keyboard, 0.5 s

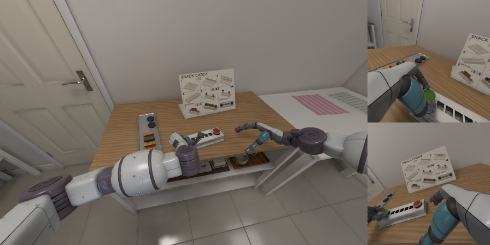R 312 505 413, -77 64 -1, -1 0 100, 119, tips 21 -14 152, 30 128 154, 6 130 155. L 12 540 438, 38 70 60, 85 -1 -53, 23, tips 23 -28 153, 22 -86 155, 9 -56 79. Camera 1390, 0 68 73, 100 0 0

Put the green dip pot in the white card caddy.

L> z2 thumb 4 10 2 index -1 -8 1
